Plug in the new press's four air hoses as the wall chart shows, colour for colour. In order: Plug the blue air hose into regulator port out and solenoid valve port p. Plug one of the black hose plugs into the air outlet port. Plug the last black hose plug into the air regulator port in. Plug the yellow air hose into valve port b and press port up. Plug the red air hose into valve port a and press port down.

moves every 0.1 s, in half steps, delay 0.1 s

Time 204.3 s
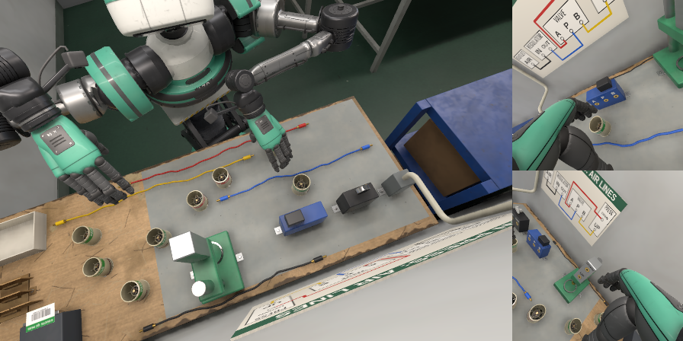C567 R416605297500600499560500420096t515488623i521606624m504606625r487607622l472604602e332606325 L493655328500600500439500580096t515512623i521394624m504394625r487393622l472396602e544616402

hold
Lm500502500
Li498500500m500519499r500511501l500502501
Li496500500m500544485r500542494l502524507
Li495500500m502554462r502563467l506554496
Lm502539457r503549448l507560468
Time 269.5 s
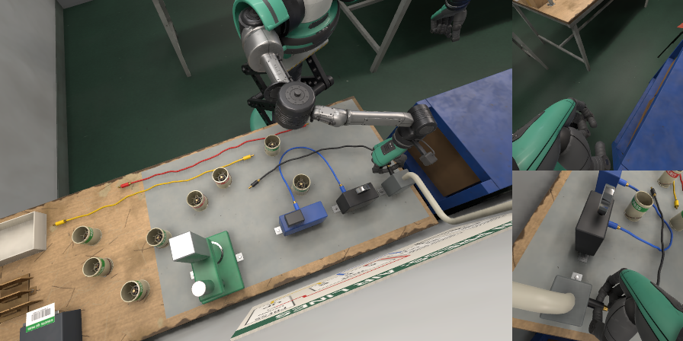C567 R593690325549586487413549492001t516535606i519557608m506545563r490544556l478542551e512628347 L650656428525586456483460410014t517473606i517433607m507457574r490459566l478461559e642604507

R505502473494502522500t506525483i506477482
R509504475477500566500
R510500482479500562500
hold
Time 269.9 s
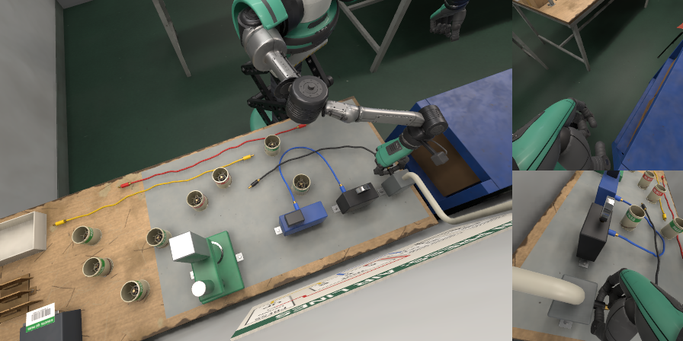C567 R593690323529594480404527489000t514536605i518558608m506545563r490544556l478542551e521627351 L649656428525586456483460410014t517473606i517433607m507457574r490459566l478461559e642604507

R502502482508502473500
R499504482525502427500
R499500482523500431500
hold
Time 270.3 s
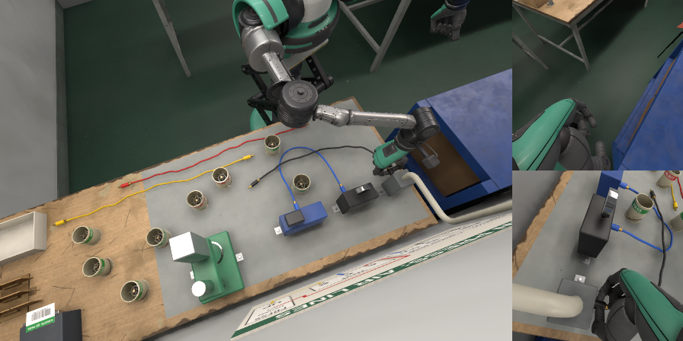C567 R594690323552585488414551493000t513536605i518557607m506545563r490544556l478542551e514628348 L649656428525586456483459410014t517473606i517433607m507457574r490459566l478461559e642604507

R506500483494500520500
R509502480478500564500
R509500480474502569500
R508498482485502539500
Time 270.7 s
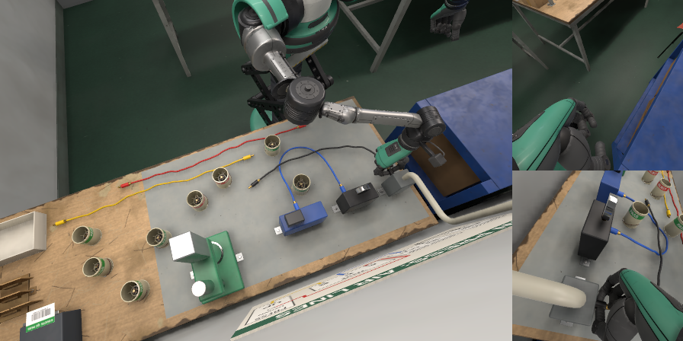C567 R593690323532593482405531490000t513537604i518558607m506545563r490544556l478542551e519627350 L649655428525586456483459410014t517473606i517433607m507457574r490459566l478461559e642604507

R503500483500500500500t508522485
R499500482511500468500
R500500483503504459500
R502500487482512470500
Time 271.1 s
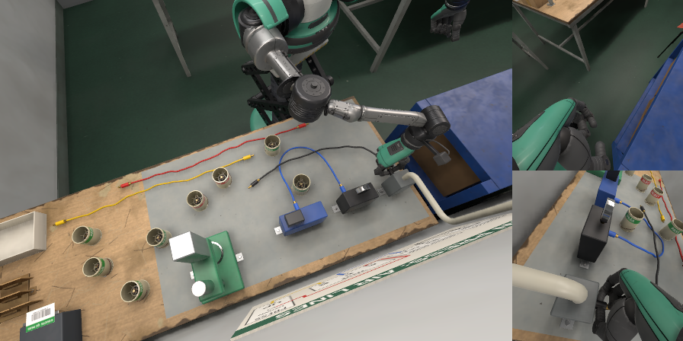C567 R593690323536591482407535490000t512537605i518558607m506545563r490544556l478542551e522627351 L649656428525586456483459410014t517473606i517433607m507457574r490459566l478461559e642604507

R502500490468516481500
R502502493465516486500
R500502494473514489500t509524483i506474481
R502500493486508494500
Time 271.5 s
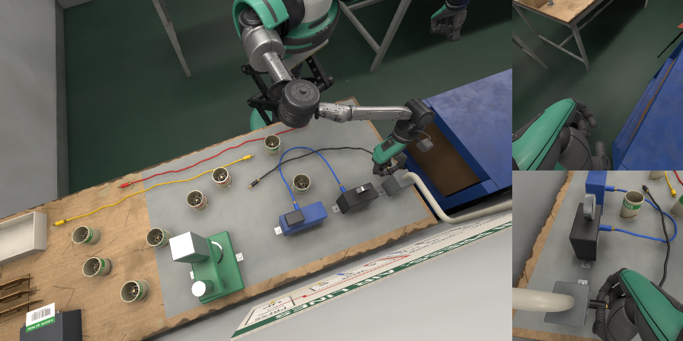C567 R594690322545580459411545491000t512537605i518558607m506545563r490544556l478542551e515627348 L650656428525586456483460410014t517473606i517433607m507457574r490459566l478461559e642604507

hold
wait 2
R500500494t509524483i506474481
Rt508518489i504481487m500500503r500499502l500499501
R500500497t506504498i501496496m500499506r500498506l501498505
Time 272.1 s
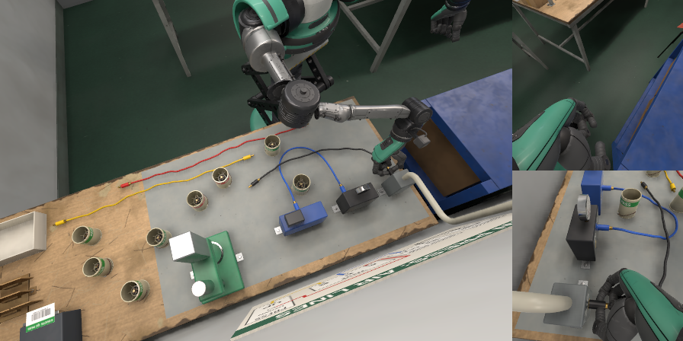C567 R594690322545578456412546491000t512537605i518558608m506545563r490543556l478542551e515627348 L650656428525586456483460410014t517473606i517433607m507457574r490459566l478461559e642604507

R499498499t505492502i499508500m500498508r500499506l500499506
R496494498t505490502i499510500m500499508r500498508l501498507
R490486501t504489502i499509501r500499507l500499504
R477472511t501495500i499504501m500501503r499499505l500499503
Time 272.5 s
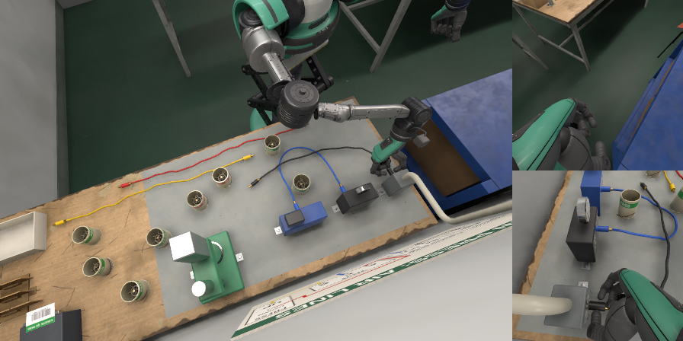C567 R593689322545578456412546491011t517529607i518566607m506543572r490540564l479539558e514627348 L650656427525586456483460410014t517473606i517433607m507457574r490459566l478461559e642604507

R460458522501504501500t500500499i499500500l500500501e464472488
R441452534501508501500i500499500r500500499
R430452542503510503500r500500499
R420460540503512503500
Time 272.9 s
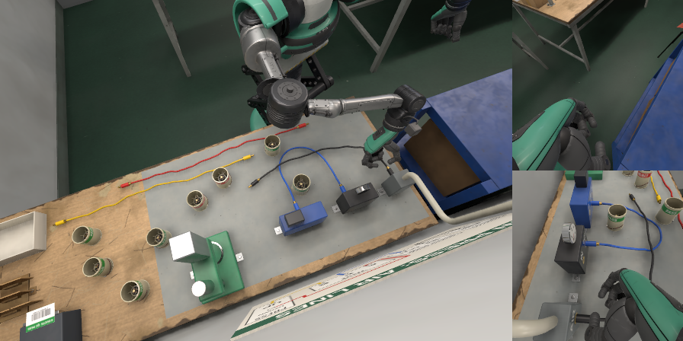C567 R583680327543578454411546495014t518527606i517568608m506544574r490540566l478539560e507622345 L650656427525586456483460410014t517473606i517433607m507457574r490459566l478461559e642604507

R410470530504514504500
R402482513506518506500
R394492499506520506500
R390498489506522506500
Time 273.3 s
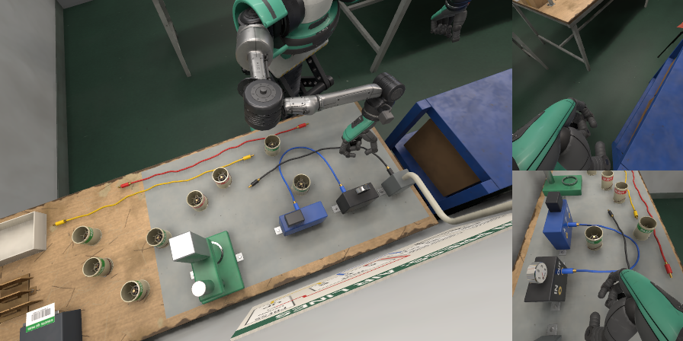C567 R564675332536580452410544505014t517527606i517567608m506544574r490540566l478539560e492619343 L650656427525586456483460410014t517473606i517433607m507457574r490459566l478461559e642604507

R390500486507522504500
R390502486507522504500
R390502486507522504500
R390502486506522506500
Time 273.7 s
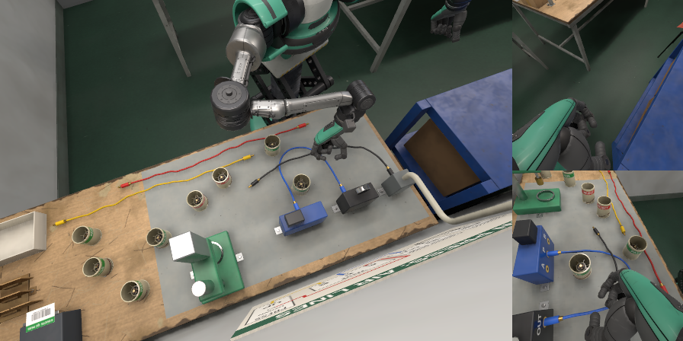C567 R540675329527583451411541521014t518527606i517567608m506544574r490540566l478539560e472620345 L650656427525586456483460410014t517473606i517433607m507457574r490459566l478461559e642604507

R391500484504522504500
R391500484506522503500
R393502486508522503500
R394506487507522504500
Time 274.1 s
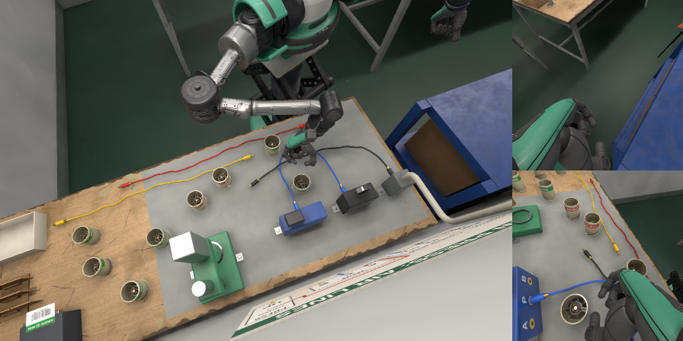C567 R516676326517586451415538537014t518527606i517567608m506544574r490540566l478539560e453622352 L650656427525586456483460410014t517473606i517433607m507457574r490459566l478461559e642604507

R400512487508522506500
R414526491511526509500
R431542494514530512500
R442556497515532516500
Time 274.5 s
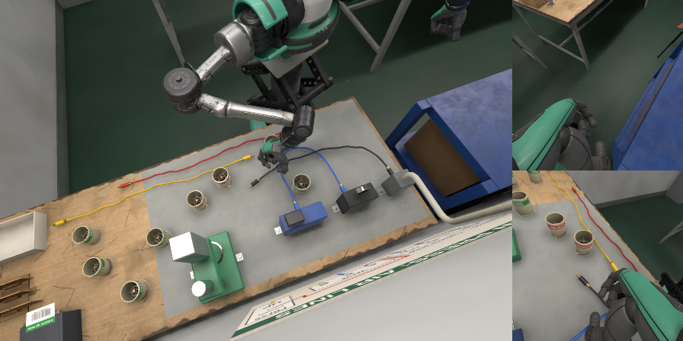C567 R496680324505589456421531554014t518527606i517567608m506544574r490540566l478539560e440624361 L649656428525586456483460410014t517473606i517433607m507457574r490459566l478461559e642604507

R452560499515530516500
R465548500512524510500
R477530499508516506500
R487514501504508504500
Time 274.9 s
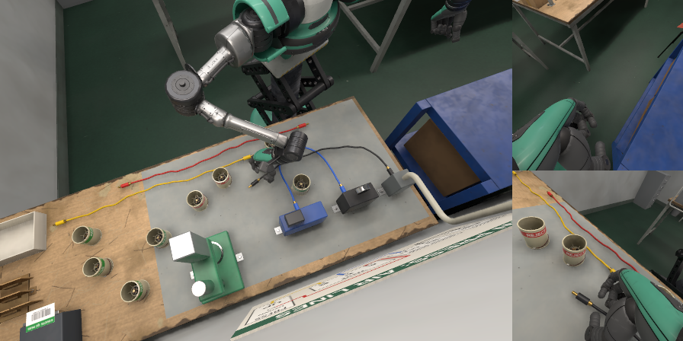C567 R486691324489593466432518571014t518527606i517567608m506544574r490540566l478539560e440625361 L650656427525586456483460410014t517473606i517433607m507457574r490459566l478461559e642604507

hold
hold
hold
hold
R496506496504504504500
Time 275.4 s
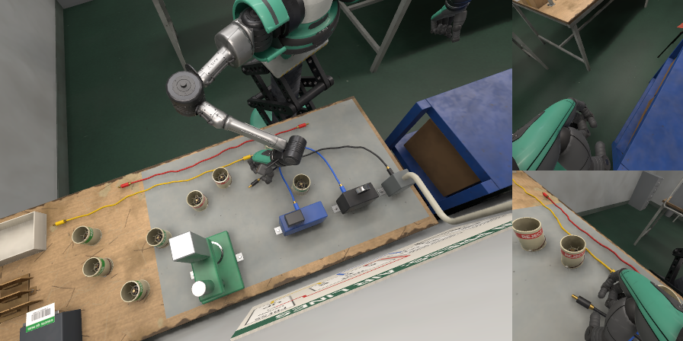C567 R485692324487593467433516572014t518527606i517567608m506544574r490540566l478539560e441626360 L650656427525586456483460410014t517473606i517433607m507457574r490459566l478461559e642604507

R489516491510508507500
R483526488514512512500
R482532487517512515500e530502477
R488530490512508510500
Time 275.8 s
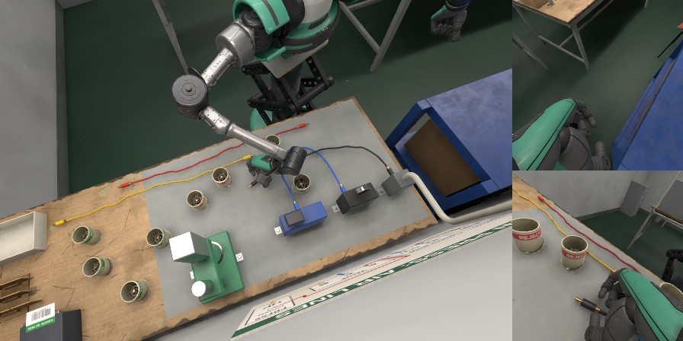C567 R482697323479595475437506577014t518527606i517567608m506544574r490540566l478539560e443626358 L650656427525586456483460410014t517473606i517433607m507457574r490459566l478461559e642604507

R494524494506504506500
R497520500
R499516501
hold
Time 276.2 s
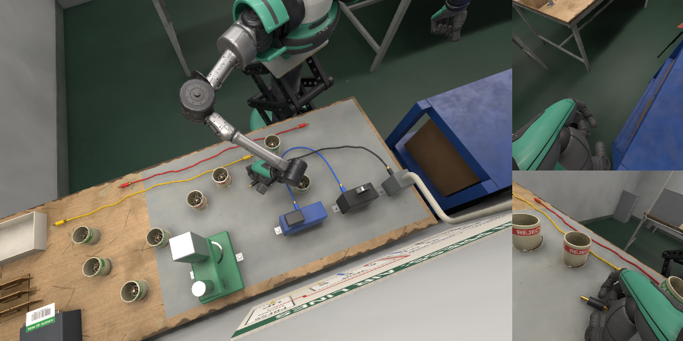C567 R481701322474595480439500579014t518527606i517567608m506544574r490540566l478539560e448627355 L650656427525586456483460410014t517473606i517433607m507457574r490459566l478461559e642604507

hold
Rt499500501
hold
Rt498500501
Rt499502501i500498501
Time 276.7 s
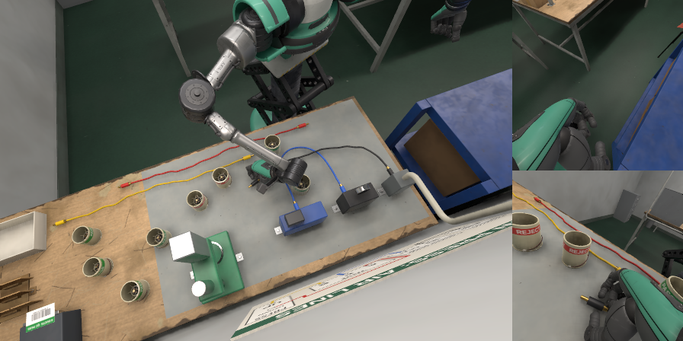C567 R481701322474595480439500579014t518527606i518567607m506544574r490540566l478539560e448627355 L650656428525586456483460410014t517473606i517433607m507457574r490459566l478461559e642604507

R497502500t499504501i500496501
R497496500
R499496499t499504500i500495500
Ri501495500
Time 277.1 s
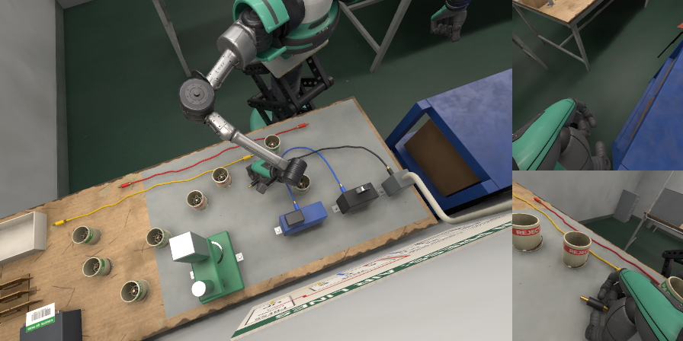C567 R481701322474595480439500579009t517530606i518564608m506544574r490540566l478539560e448627355 L650656428525586456483460410014t517473606i517433607m507457574r490459566l478461559e642604507

Rt501502500i501495500
Rt501502500i501495500
Rt500503500
Rt500504498i501495497r500500499
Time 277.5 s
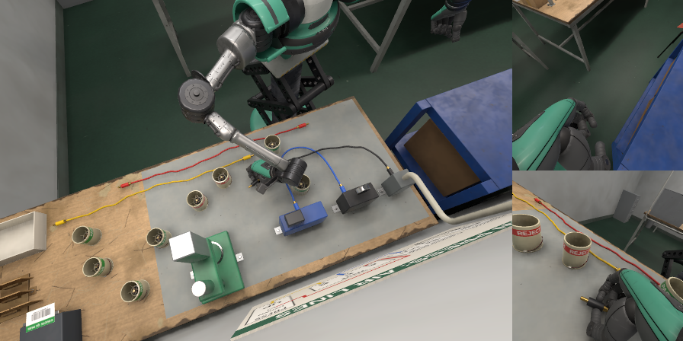C567 R481701322474595480439500579004t518532607i519559609m506544574r490540566l478539560e448627355 L650656427525586456483460410014t517473606i517433607m507457574r490459566l478461559e642604507

Rt502514492i503486490m500500497r500500497l501500498
Rt503523485i505478483
Rt503524484i505478483m500500497r500500497l501500497
Rt504525484i506476483m500500497r500500497
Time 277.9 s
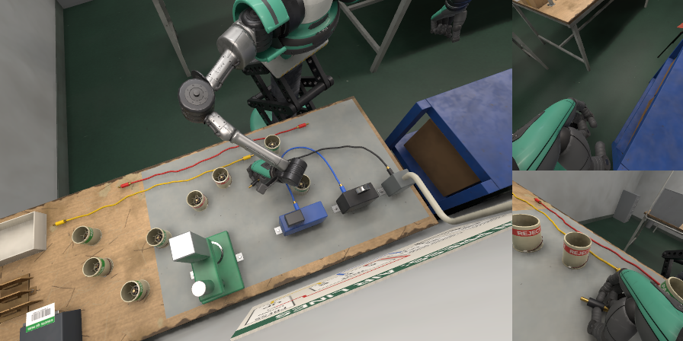C567 R481701322474595480439500579001t518534605i519557607m506544572r490540564l479539558e448627355 L650656427525586456483460410014t517473606i517433607m507457574r490459566l478461559e642604507

Rm500500497r500500497l501500497
R501492501497500497500m500500497r500500497
R504484499493498496500t504525483m500500497r500500497l500500498
R507470499490494493500i506476481m500500497r500501497l500500498
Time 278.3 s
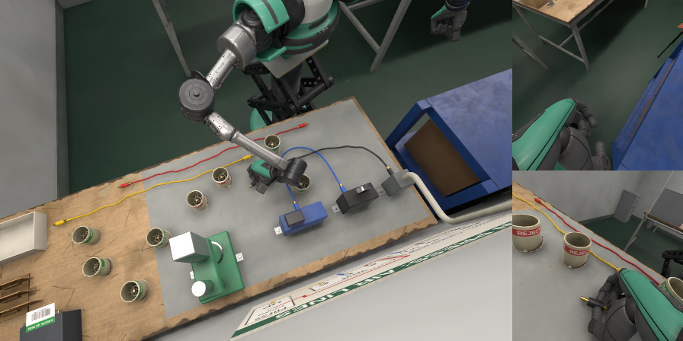C567 R481700322475595480439501579000t518535606i519557608m506544568r490540561l479539555e447627355 L650656427525586456483460410014t517473606i517433607m507457574r490459566l478461559e642604507

R511458497489492491500
R524446496486486488500m500500497r500501498l500501498
R540438495485478490500
R554432496485472490500
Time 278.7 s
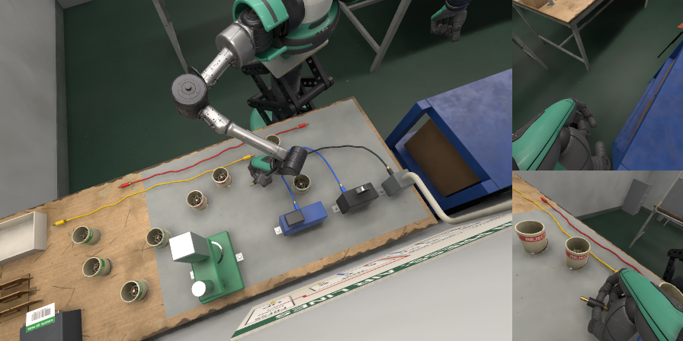C567 R484692321483594470434512575000t518535606i518557608m506544565r490541558l479540552e443625358 L650656427525586456483460410014t517473606i517433607m507457574r490459566l478461559e642604507

R565430496486468488500m500501499r500501499l500501499
R572434498488464490500
R576442502490464493500
R583458509496462498500r499502499l500501500e546478470
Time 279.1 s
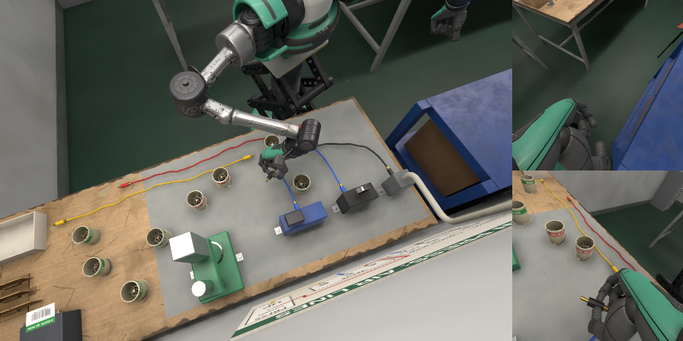C567 R498677320499591458421524556000t518535606i518557608m506545563r490541556l478541551e445623357 L650656427525586456483460410014t517473606i517433607m507457574r490459566l478461559e642604507

R589472515501462504500e558470465
R594480518504460507500e575470462
R596486520504460510500e580472465
R596488520503460511500e588462471
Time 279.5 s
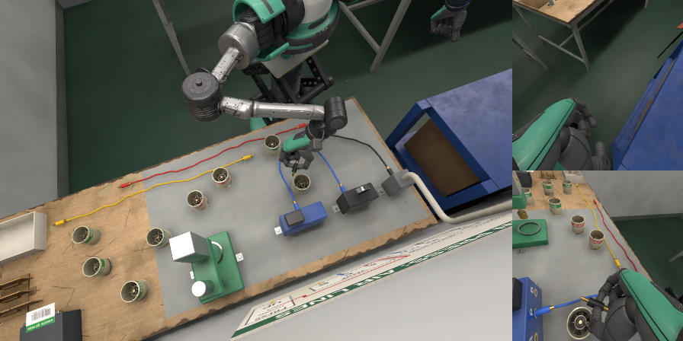C567 R517671322509591459408523531001t518535606i518557608m506545563r490543556l478542551e457618350 L650656427525586457483460410014t517473606i517433607m507457574r490459566l478461559e642604507

R594490521501460513500e595452479
R592502515502462517500e604442487
R587518508504464521500e612442499 Le500500500
R581534501502464526500e617460505
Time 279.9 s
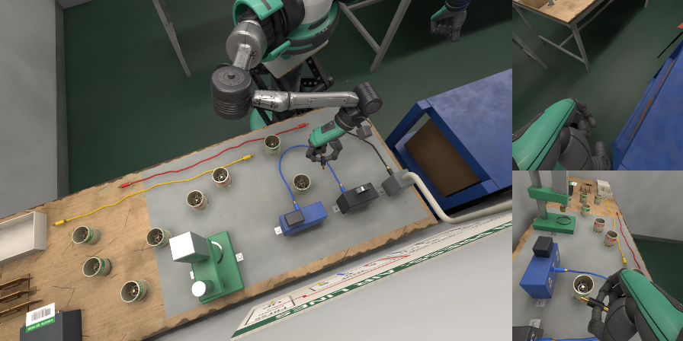C567 R537669326510593464401512503001t518535606i518557608m506545563r490543556l478542551e478608345 L649656427525586457483460410014t517473606i517433607m507457574r490459566l478461559e642604507

R576550496501464530500e619492509
R570556492498468527500
R560558490497474523500
R543556487497480517500
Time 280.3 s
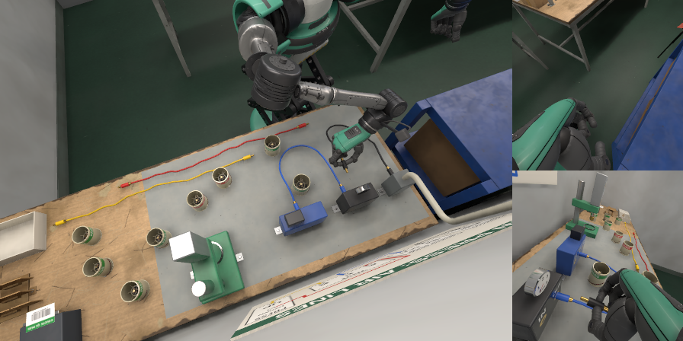C567 R554679326500594466403492479001t518535606i518557608m506545563r490543556l478542551e503605347 L650656427525586457483460410014t517473606i517433607m507457574r490459566l478461559e642604507

R527552485497486511500
R515540486497492506500
R507526490498494504500
R503512497
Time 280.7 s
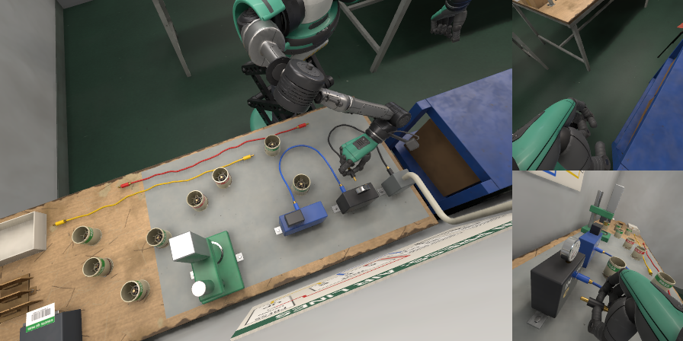C567 R561689323494593463407482469001t518535606i518557608m506545563r490543556l478542551e514611349 L650656427525586456483460410014t517473606i517433607m507457574r490459566l478461559e642604507

R500504500
hold
hold
R502496493499502499500
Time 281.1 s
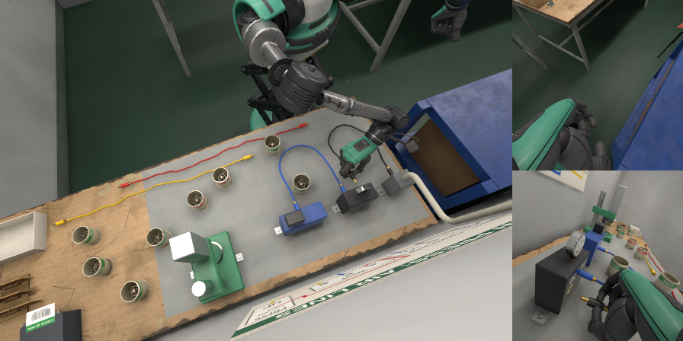C567 R561691322494593463408481467001t518535606i518557608m506545563r490543556l478542551e515612349 L650656427525586456483460410014t517473606i517433607m507457574r490459566l478461559e642604507

R502494484
R502494482499502499500
R502494482499502499500
R503496486497502500500
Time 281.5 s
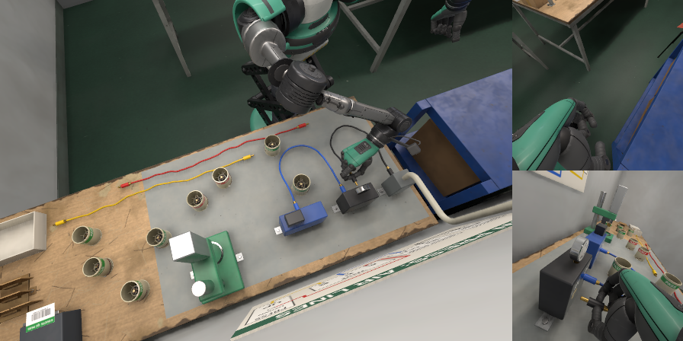C567 R561690319494592462407481469001t518535606i518557608m506545563r490543556l478542551e515612349 L650656427525586456483460410014t517473606i517433607m507457574r490459566l478461559e642604507

R503498489
R505500487
R505498487
hold
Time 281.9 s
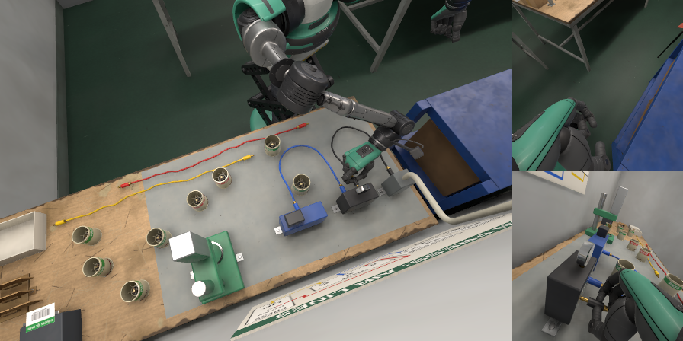C567 R562690316493592462407481469001t518535606i518557608m506545563r490543556l478542551e516613349 L650656427525586456483460410014t517473606i517433607m507457574r490459566l478461559e642604507

R500498497
hold
hold
R503500492
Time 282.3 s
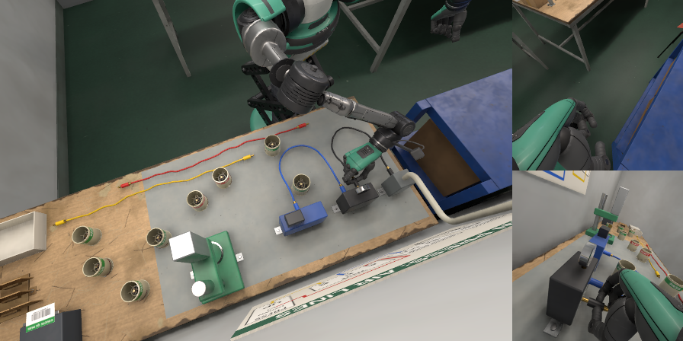C567 R562690316494592462407481469001t517535606i518557608m506545563r490543556l478542551e516613349 L650656428525586456483460410014t517473606i517433607m507457574r490459566l478461559e642604507

R506500486500502497500
R507500485503504489500
R507500485505504482500
R508498482506502478500
